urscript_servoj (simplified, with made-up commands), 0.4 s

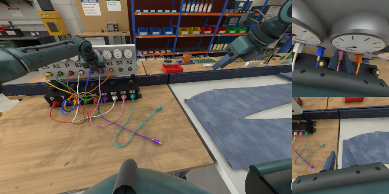R joints 117 78 -85 107 96 -88 16, 460 -372 301, 51 13 -85, 25 -97 1, 32. L joints 103 23 -102 58 83 -61 38, 720 182 196, 59 -2 -81, -2 -100 1, 18. Torso joints 336. Base. Camera 115 -12 455, 77 -11 -63, -15 -99 0
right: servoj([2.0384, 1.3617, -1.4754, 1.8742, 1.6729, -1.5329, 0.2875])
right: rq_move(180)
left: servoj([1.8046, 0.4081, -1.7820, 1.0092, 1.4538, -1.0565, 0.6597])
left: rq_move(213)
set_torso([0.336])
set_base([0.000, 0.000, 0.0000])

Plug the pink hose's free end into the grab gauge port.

right: servoj([2.0378, 1.3609, -1.4760, 1.8735, 1.6724, -1.5321, 0.2872])
left: servoj([1.8063, 0.4111, -1.7828, 1.0191, 1.4558, -1.0656, 0.6650])
left: rq_move(180)
set_base([-0.001, 0.000, 0.0008])
